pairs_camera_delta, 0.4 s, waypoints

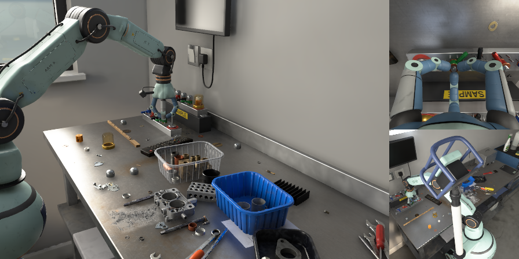R -121 -43 1446, 0 94 34, -2 -34 94, 15, tips 0 -16 132, 13 8 132, -13 8 133. Base. Camera 488, 1 -94 -34

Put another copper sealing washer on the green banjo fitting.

position x=+0 y=+0 z=+0 grip=+9 thumb thumb_x=+0 thumb_y=-4 thumb_z=+0 index index_x=+4 index_y=+2 index_z=+0 middle middle_x=-4 middle_y=+2 middle_z=+0
